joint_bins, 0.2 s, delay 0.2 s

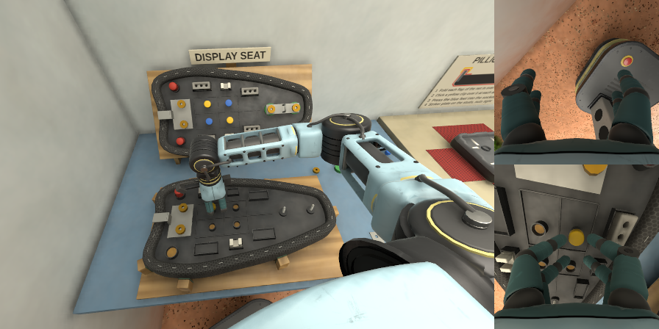R joints 70 35 -88 102 -108 83 -99, 436 -100 896, 0 0 -100, 97 -24 0, 27, tips 18 -21 130, 19 22 130, -19 18 129, -19 -18 129. L joints -21 28 -41 51 -163 18 -30, 64 319 485, 0 0 -100, 48 -88 0, 112, tips 19 66 131, 19 -66 131, -19 -66 131, -19 66 131. Torso joints 756. Base. Head -29 50. Camera 120 -36 1452, 56 -31 -77, -48 -88 0

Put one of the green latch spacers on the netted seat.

130 129 129 130 130 130 129 69 128 128 128 128 128 128 128 128 128 128 127 128 128 128 128 128 128 128 128 255 128 128 128 128 128 128 128 128 128 128 128 128 128 128 128 128 128 128
